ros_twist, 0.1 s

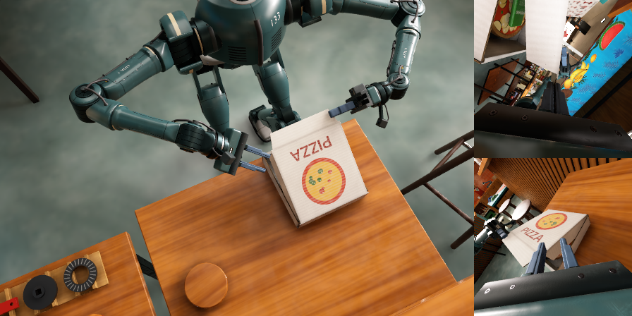R 488 -145 187, 44 73 -52, 67 -65 -35, 29. L 426 101 165, 2 -100 0, 34 1 94, 2. Base. Camera 841 -332 1189, -36 12 -92, 39 92 -3

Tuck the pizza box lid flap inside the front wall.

right_twist: {linear: {x: 0.000, y: 0.000, z: 0.000}, angular: {x: 0.00, y: 0.00, z: 0.00}}
right_gripper: {position: 0.029}
left_twist: {linear: {x: -0.012, y: 0.000, z: -0.044}, angular: {x: 0.03, y: -1.15, z: 0.04}}
left_gripper: {position: 0.000}
cmd_vel: {linear: {x: 0.000, y: 0.000}, angular: {z: 0.00}}
